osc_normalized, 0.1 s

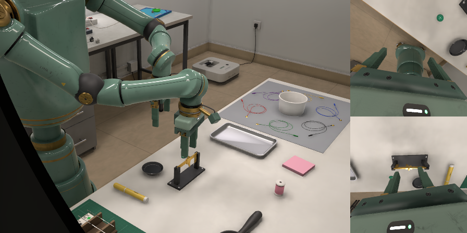R 545 -69 105, 0 0 -100, -16 -99 0, 48. L 396 110 102, 0 0 -100, 0 -100 0, 110. Camera 800 -1061 756, -26 85 -47, 96 30 1

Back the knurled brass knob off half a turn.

[-0.004, -0.002, -0.027, 0.000, 0.000, 0.000, 0.37, 0.000, 0.000, 0.000, 0.000, 0.000, 0.000, -1.00]
